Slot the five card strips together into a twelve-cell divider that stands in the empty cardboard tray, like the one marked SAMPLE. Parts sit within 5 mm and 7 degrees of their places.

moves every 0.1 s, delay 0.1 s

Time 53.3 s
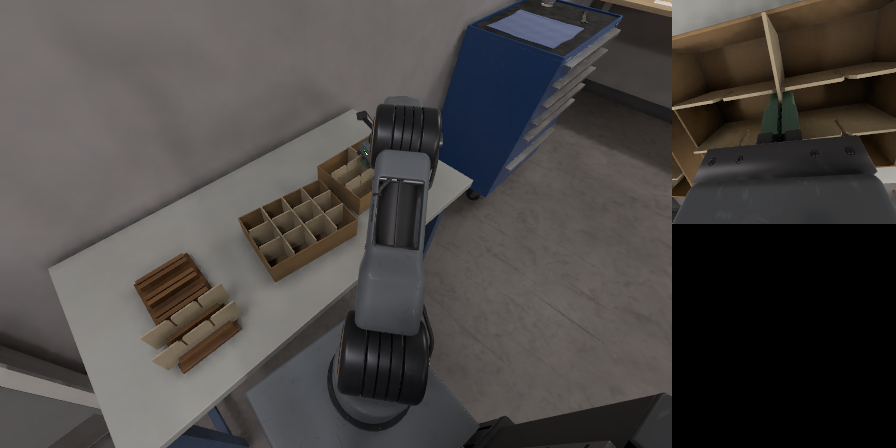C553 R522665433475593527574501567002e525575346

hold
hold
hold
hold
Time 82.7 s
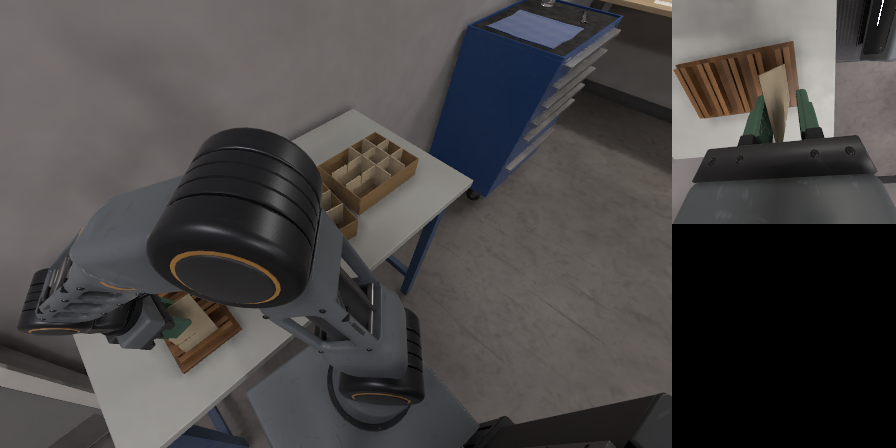C553 R429641300523595521569499427030e486545283

R506500505482500520500
R506500505482500520500
R506501506482500520500
R506502506482500519500
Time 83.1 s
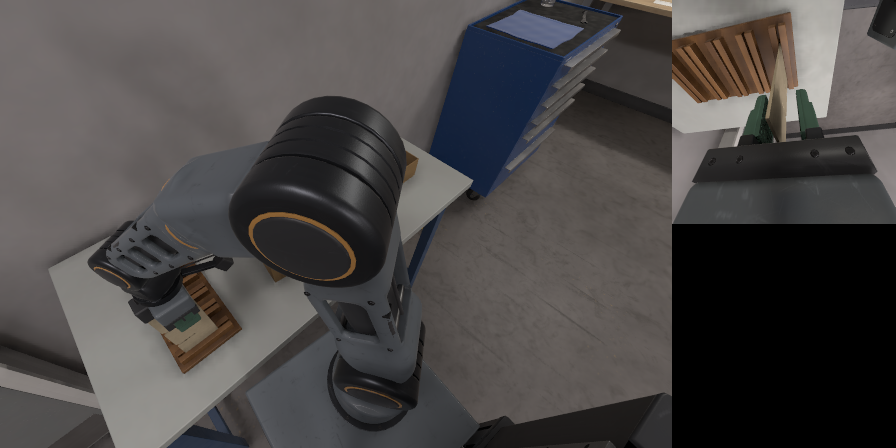C553 R432641302495600494569499427030e499541285

R506503506482500519500
R505504505482500520500
R505506505482500520500
R505508504482500520500
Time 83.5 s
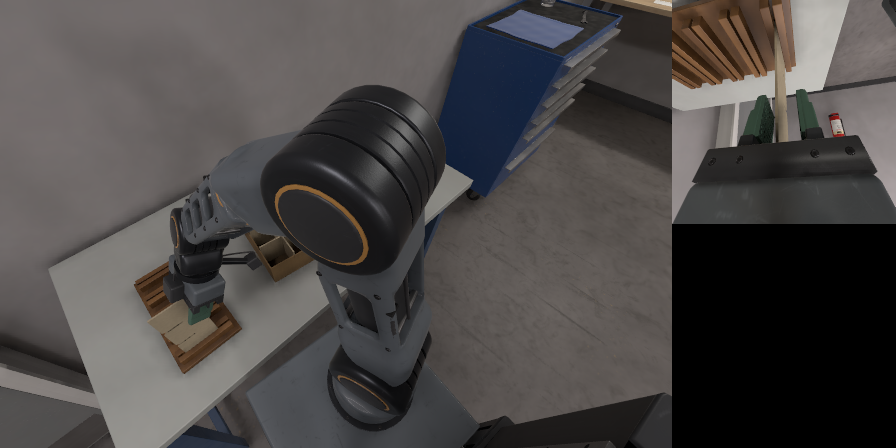C553 R434643304468589468569498427030e504540287

R504511504482500520500
R502512503483500520500
R500514501483500520500
R498516499483500520500
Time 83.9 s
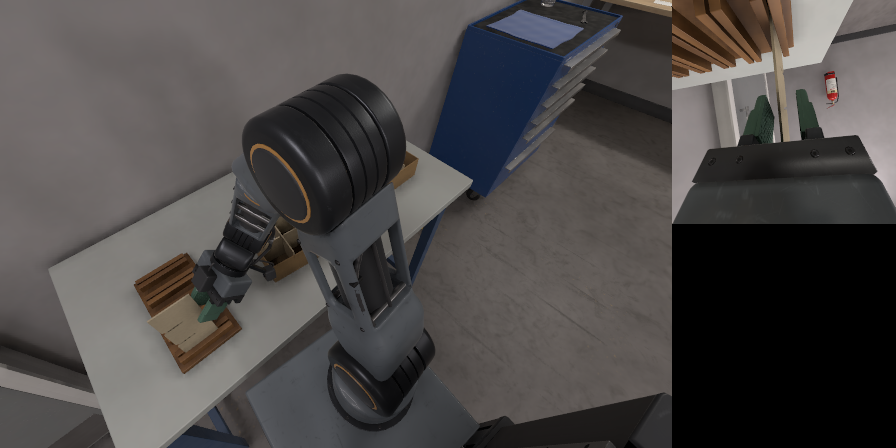C553 R436647306446565447569499427030e498543297

R496516497484500518500
R494514495487501515500
R494510495491501511500
R496507496495500506500
